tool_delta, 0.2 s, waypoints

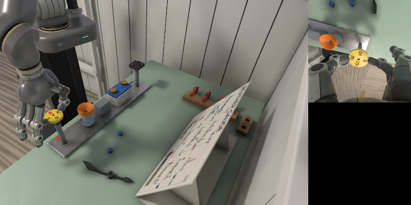R -308 512 475, 2 100 4, -40 4 -92, 49, tips 0 -40 164, 30 94 176, 0 32 160, -30 95 176. Base. Camera 665, 3 68 74, 100 -4 0

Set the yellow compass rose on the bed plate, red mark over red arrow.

R500500502500500500485t500509498i500500500m500489495r500501500 B500500500
